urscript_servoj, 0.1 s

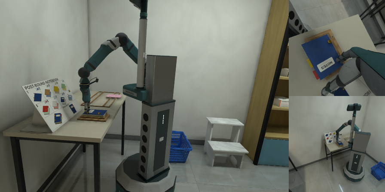R joints -84 40 97 43 -73, 143 485 90, 55 -24 -80, -73 32 -60, 91, tips 16 -8 124, 20 95 126, 3 101 125. Torso joints 637. Base. Camera -1004 956 477, 73 -64 -25, -65 -76 6
servoj([-1.4575, 0.6953, 1.6916, 0.7566, -1.2760])
rq_move(14)
set_thumb([0.016, -0.008, 0.124])
set_index([0.020, 0.095, 0.126])
set_middle([0.003, 0.101, 0.125])
set_torso([0.637])
set_base([0.000, 0.000, 0.0000])

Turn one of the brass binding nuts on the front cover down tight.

servoj([-1.4495, 0.6855, 1.7227, 0.7340, -0.7573])
rq_move(1)
set_thumb([0.016, -0.008, 0.125])
set_index([0.020, 0.105, 0.124])
set_middle([0.004, 0.103, 0.125])
